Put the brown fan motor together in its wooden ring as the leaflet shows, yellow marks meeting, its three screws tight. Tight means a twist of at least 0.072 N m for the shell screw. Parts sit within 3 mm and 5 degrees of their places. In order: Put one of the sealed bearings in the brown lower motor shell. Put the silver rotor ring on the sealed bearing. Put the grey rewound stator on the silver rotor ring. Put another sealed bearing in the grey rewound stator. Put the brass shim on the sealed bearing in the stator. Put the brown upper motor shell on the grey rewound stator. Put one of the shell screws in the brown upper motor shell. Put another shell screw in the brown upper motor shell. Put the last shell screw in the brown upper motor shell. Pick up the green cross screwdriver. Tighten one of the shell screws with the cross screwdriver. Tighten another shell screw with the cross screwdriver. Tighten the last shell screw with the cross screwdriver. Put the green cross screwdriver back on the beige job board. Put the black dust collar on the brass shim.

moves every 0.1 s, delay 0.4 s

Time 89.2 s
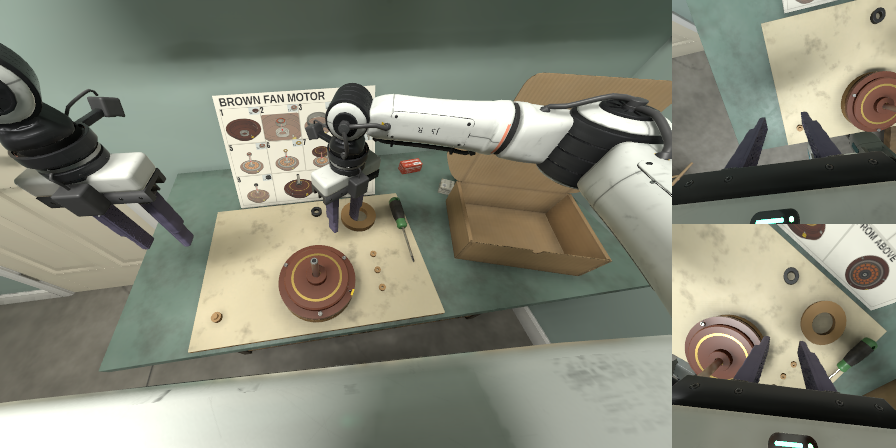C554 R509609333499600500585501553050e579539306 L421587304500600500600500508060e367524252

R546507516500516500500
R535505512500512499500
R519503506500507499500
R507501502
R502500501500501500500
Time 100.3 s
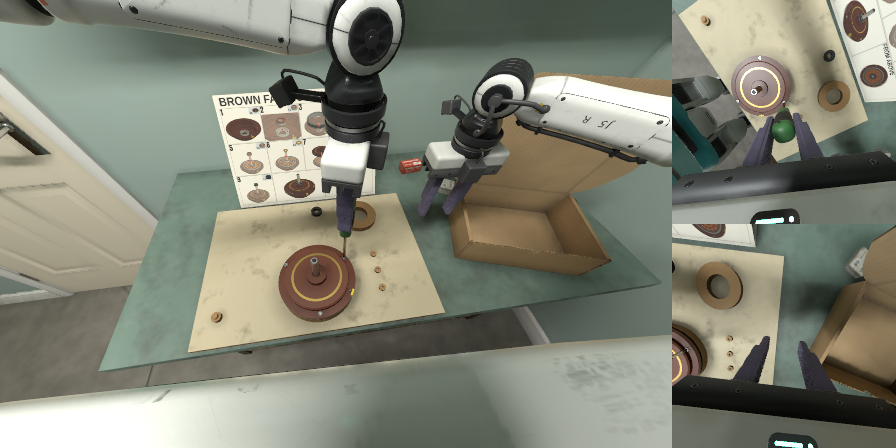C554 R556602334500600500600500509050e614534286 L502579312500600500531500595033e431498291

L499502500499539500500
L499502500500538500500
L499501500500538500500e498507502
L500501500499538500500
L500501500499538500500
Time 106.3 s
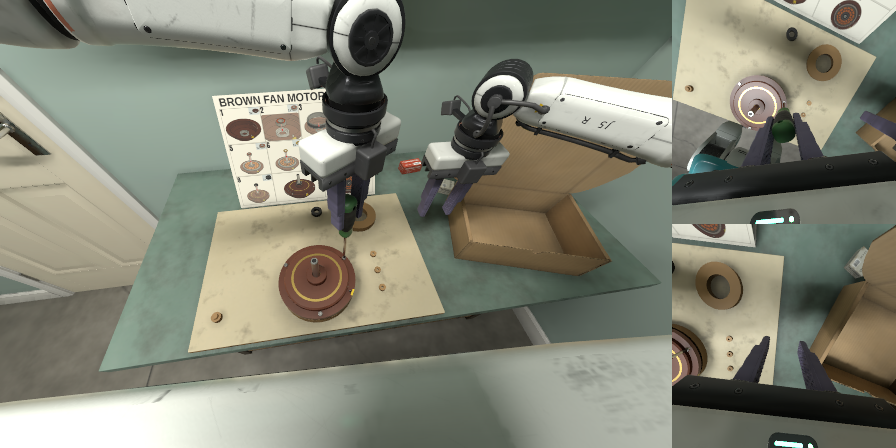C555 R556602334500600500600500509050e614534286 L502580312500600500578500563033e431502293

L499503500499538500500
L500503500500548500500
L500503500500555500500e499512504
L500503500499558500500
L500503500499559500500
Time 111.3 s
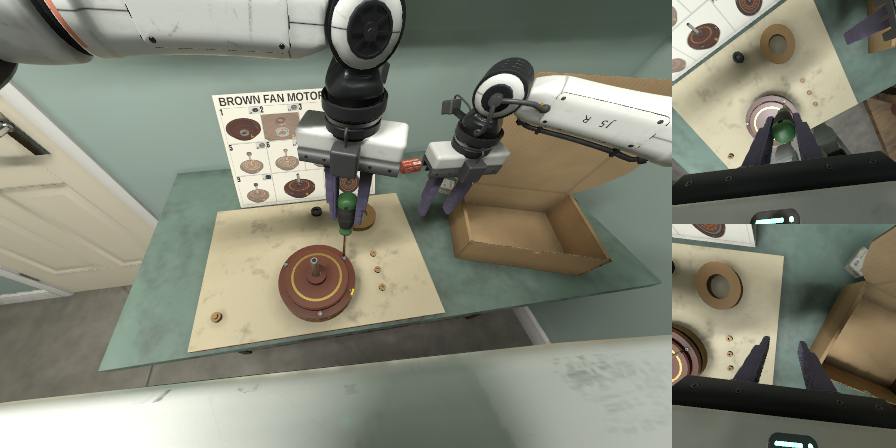C554 R556602334500600500600500509050e614534286 L502579312500600500599500485033e430506294

L500505499500490500500
L500506499500500500500
L500504500500504500500
L500504500499509500500
L500504500499515500500
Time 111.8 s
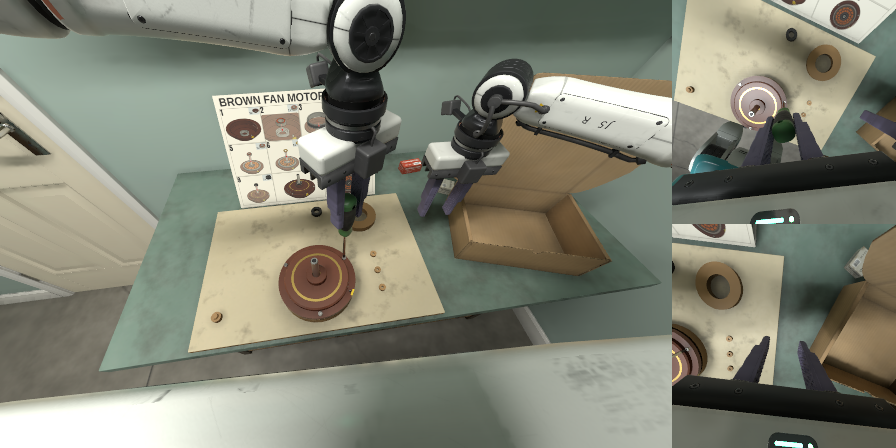C554 R556602334500600500600500509050e614534286 L502580312500600500578500563033e431500292

L499503500500527500500
L499503500500539500500e498508503
L499503500500548500500
L500503500499555500500
L500503501499558500500e499514505
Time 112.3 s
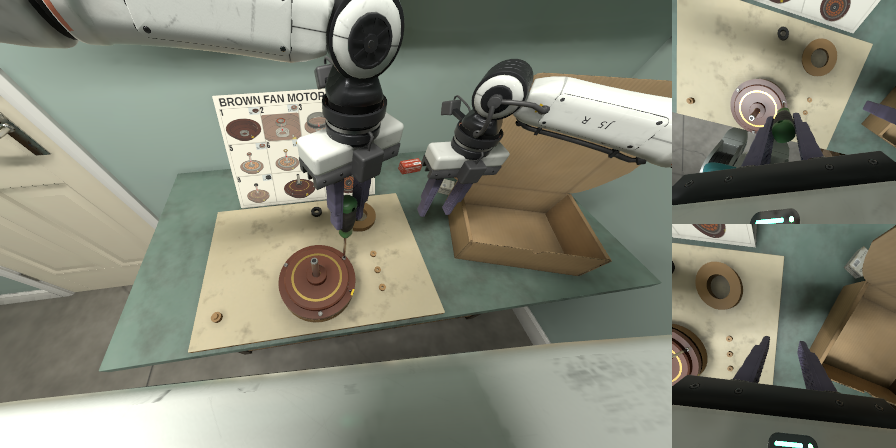C554 R556602334500600500600500509050e614534286 L502580312500600500591500542033e430502293

L500503500500559500500
L500503500500559500500e498510503
L500503500500559500500
L500503500500559500500
L500503500500559500500e500511503
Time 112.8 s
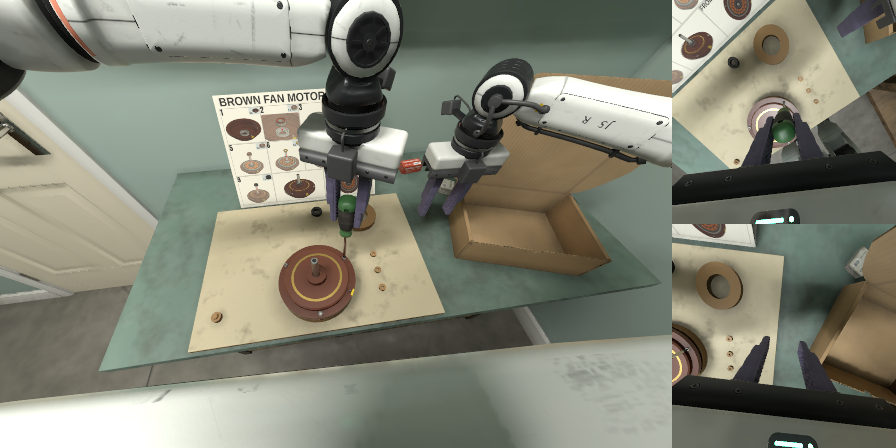C554 R556602334500600500600500509050e614534286 L502580312500600500583500445033e429508295

L500503501499559500500
L500503501499559500500
L500503500500559500500e499508502
L500503500500559500500
L500503500500559500500
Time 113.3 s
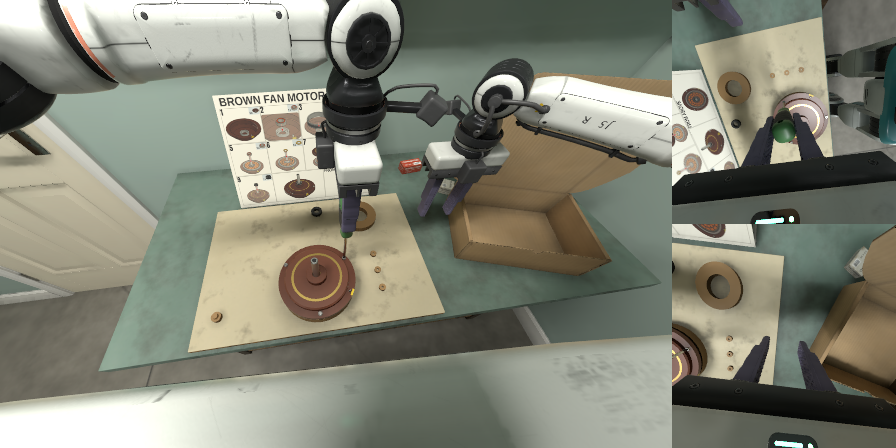C554 R556602334500600500600500509050e614534286 L503580312500600500487500401033e429513297

L499502500500559500500e499507501
L499502500500559499500
L499502500500558499500
L500502500500559500500e500505501
L500502500500559500500
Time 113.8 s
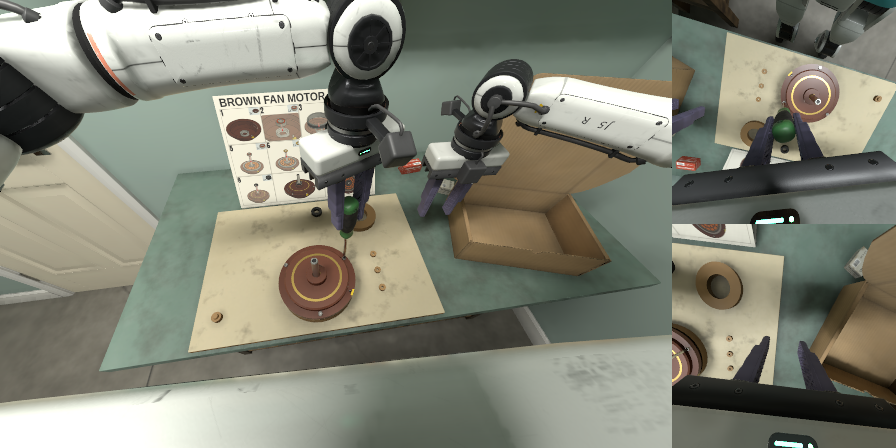C554 R556602334500600500600500509050e614534286 L503580312499600500410499457033e429517298

L500502500500559500500
L500502500500555500500
L500502500499534500500
L500502500499512500500
hold
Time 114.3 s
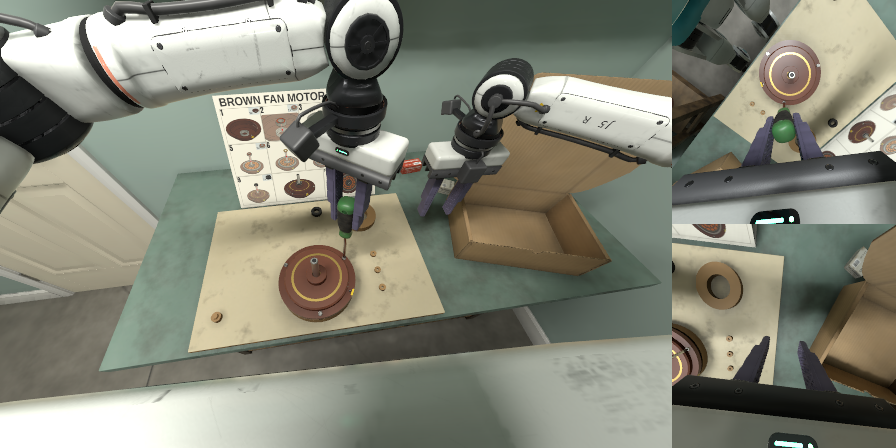C554 R556602334500600500600500509050e614534286 L502580312500600500429500570033e429521298

hold
L500498500500494500500e499495499
L500495500500484500500
L500495500500467500500
L500497500500452500500
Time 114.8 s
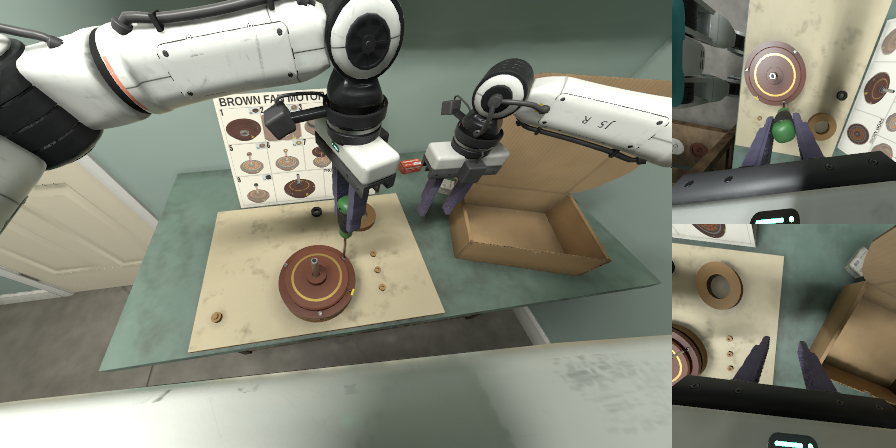C554 R556602334500600500600500509050e614534286 L503580312500600500453500588033e429522298

L500499500500445500500e500492499
L500500501500443500500
L500500501500443500500
L499500500500444500500e499491498
L499499500500444501500
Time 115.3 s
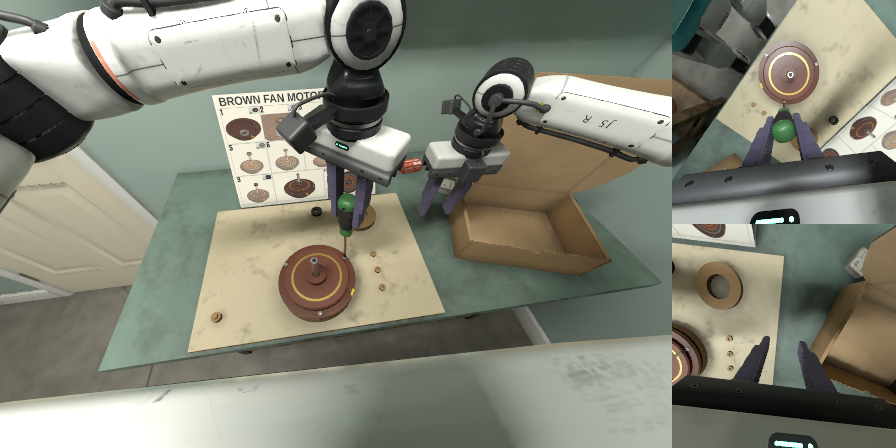C554 R556601334500600500600500509050e614534286 L503579312500600500412500547033e429520298

L500499500500443501500
L500500500500443500500
L500500500500443500500e499492498
L500500500500444500500
L500500500500444501500e501490497
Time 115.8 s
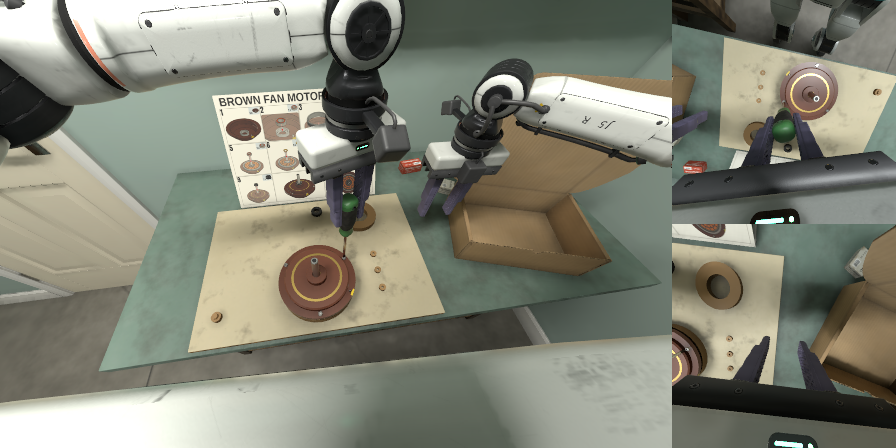C554 R556602334500600500600500509050e614534286 L502579312500600500417500444033e429516297

L500500500500443500500
L500499500500443500500
L500499499500443500500e501489497
L500500500500443500500
L500500500500444500500e501488496
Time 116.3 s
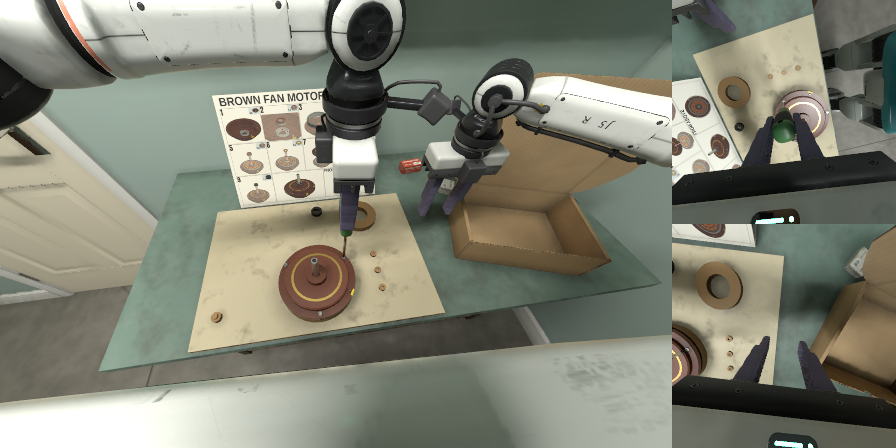C554 R556602334500600500600500509050e614534286 L502579312500600500511500401033e429511296

L499500500500444500500
L500499499500443500500
L500500499500443500500e503487495
L500500500500443500500
L500500500500447500500
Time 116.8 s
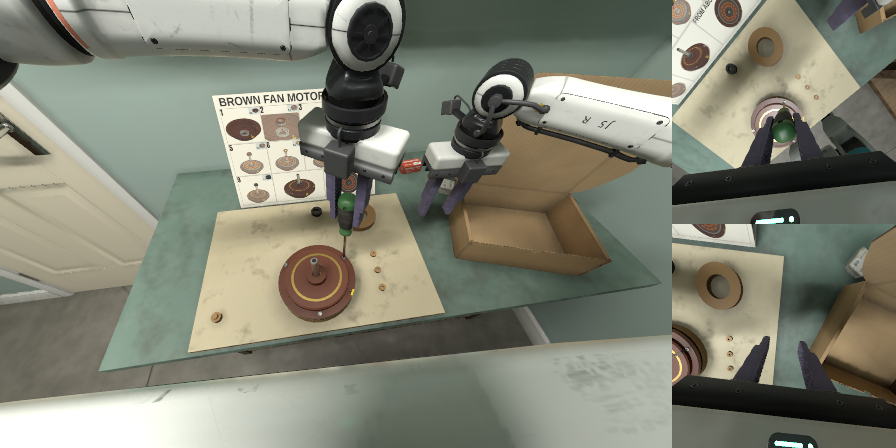C555 R556602334500600500600500509050e614534286 L502579312500600500597500474033e430505294

L500502500500468500500e503492497
L500505500500490500500
L500505500500500500500
L500504500500504500500
L500504500500509500500
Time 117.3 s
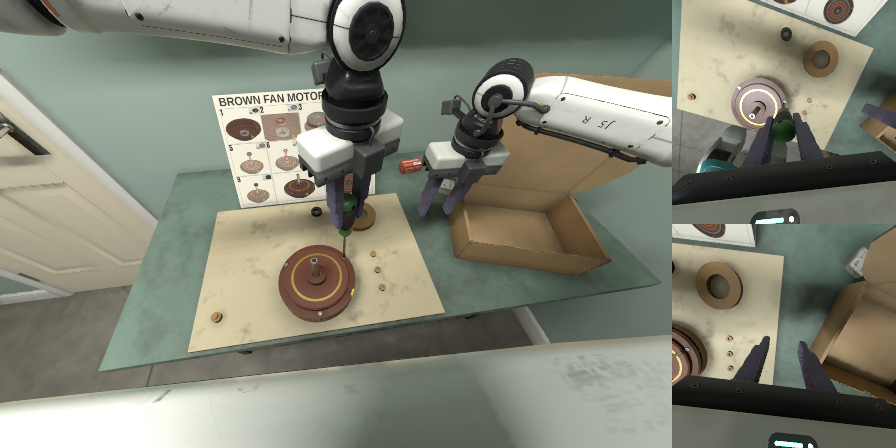C554 R556602334500600500600500509050e614534286 L502579312500600500578500562033e431499292

L499504500500516500500
L499504500500527500500
L500503500500538500500
L500503500500548500500e499511504
L499503500499555500500
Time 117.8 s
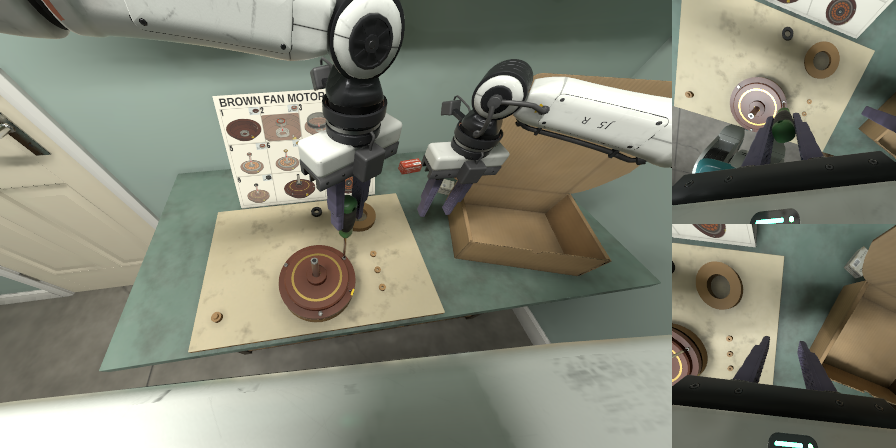C554 R556602334500600500600500509050e614534286 L502580312500600500583500555033e431499292

L499503501499558500500e498513505
L499503501499559500500
L500503500500559500500
L500503500500559500500e499511503
L500503500500559500500
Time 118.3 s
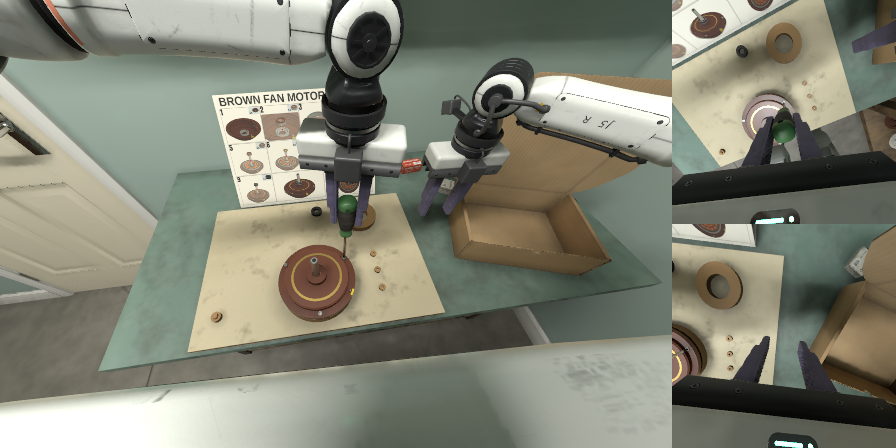C554 R556602334500600500600500509050e614534286 L502580312500600500593500464033e430506294

L500503500500559500500
L500503500500559500500e500510503
L500503500500558500500
L500503500500558500500
L500503500500559500500e500508502
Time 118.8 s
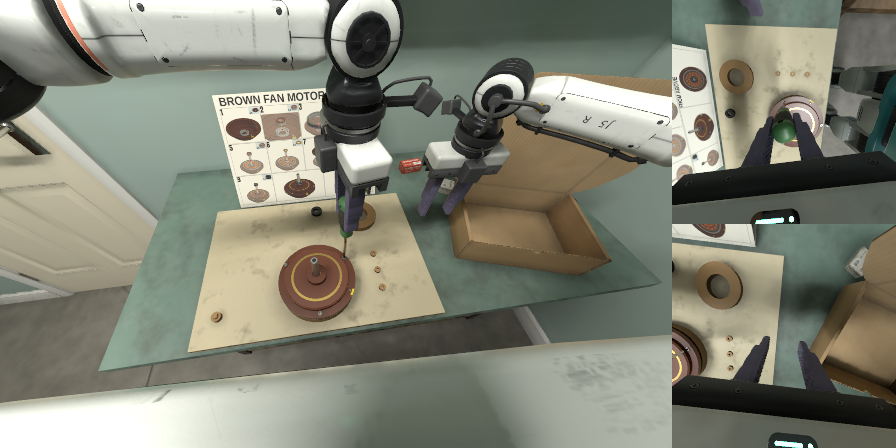C554 R556602334500600500600500509050e614534286 L502580312500600500520500402033e429510296

L500503500499559500500
L500503500500559500500
L500502500500559500500e498507501
L499502500499559500500
L499502500499559500500
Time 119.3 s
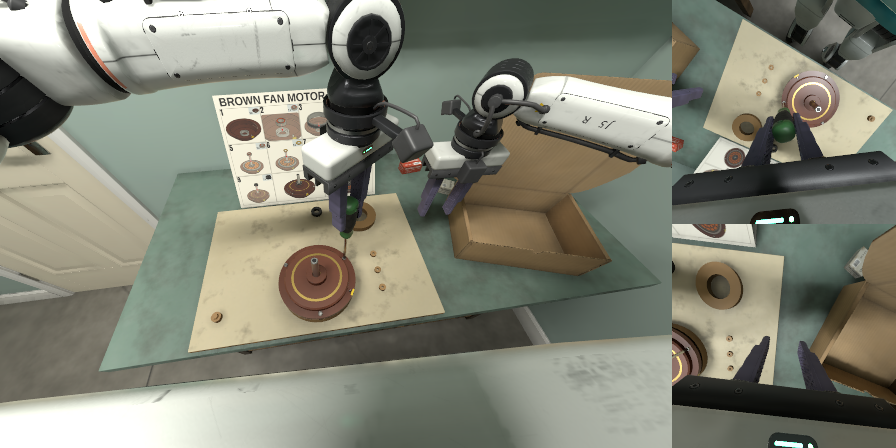C554 R556602334500600500600500509050e614534286 L503580312500600500421500438033e429515297

L500502500500559500500e499507501
L500502500500559500500
L500502500499555500500
L499502500499534500500e498502500
hold
